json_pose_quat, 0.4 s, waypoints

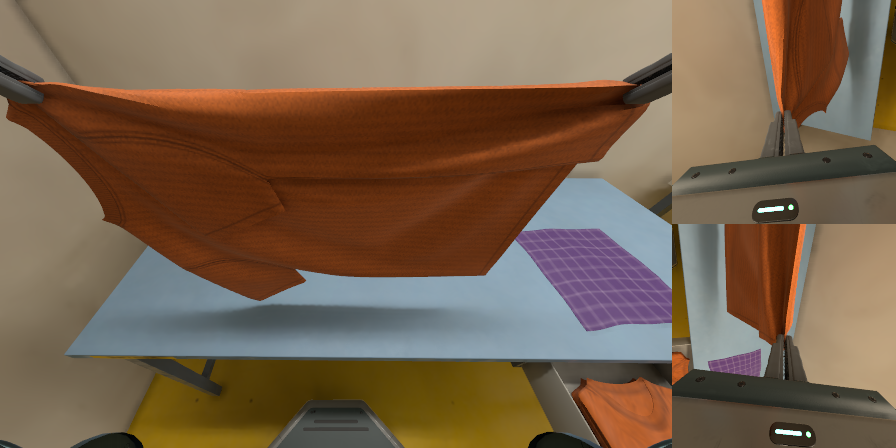R 386 -309 1356, 66 1 -75, 75 1 66, 4. L 387 314 1357, 66 0 -75, -75 -1 -66, 4. Base. Head 0 45. Camera 133 0 1415, 71 0 -71, 0 -100 0
{"right": {"position": [0.386, -0.309, 1.356], "rotation": [0.248, 0.659, 0.664, 0.251], "gripper": 0.004}, "left": {"position": [0.387, 0.314, 1.357], "rotation": [0.249, -0.664, 0.659, -0.249], "gripper": 0.004}, "base": [0.000, 0.000, 0.000], "head": [-0.001, 0.784]}

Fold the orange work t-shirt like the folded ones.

{"right": {"position": [0.385, -0.310, 1.359], "rotation": [0.253, 0.660, 0.660, 0.253], "gripper": 0.002}, "left": {"position": [0.387, 0.313, 1.359], "rotation": [0.251, -0.664, 0.658, -0.250], "gripper": 0.000}}
